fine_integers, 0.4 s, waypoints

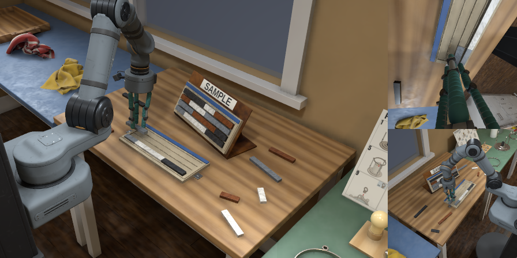R 479 146 57, -14 -1 -99, -44 -90 7, 29. Base. Camera -255 -852 875, 59 57 -57, 70 -71 1
47871,14561,5690,30105,-7061,-2061,2905,0,0,0

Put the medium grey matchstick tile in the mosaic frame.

46910,10839,4743,29797,-7867,-2594,1919,1,4,0
